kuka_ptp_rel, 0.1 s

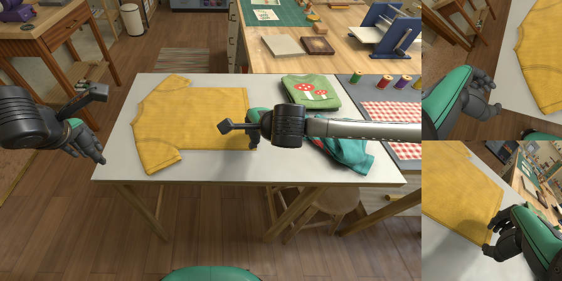R joints 84 52 -99 126 -150 73 -94, 466 -112 904, 11 0 -99, 99 1 11, 32, tips 15 23 124, 21 70 125, 4 71 125, -12 72 122, -27 73 109. L joints 40 81 -44 141 48 -87 97, 384 266 944, -3 -17 -99, -80 -59 13, 32, tips 15 -23 124, 21 -70 125, 4 -71 125, -12 -71 122, -28 -73 109. Torso joints 275. Base. Head 0 46. Camera 119 0 1323, 63 0 -78, 0 -100 0

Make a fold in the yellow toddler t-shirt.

R: PTP_REL {A1 -0.06, A2 -0.03, A3 -0.05, A4 -0.03, A5 -0.08, A6 -0.01, A7 0.05}
L: PTP_REL {A1 4.22, A2 -3.02, A3 -4.45, A4 -0.05, A5 -0.60, A6 -1.97, A7 1.29}
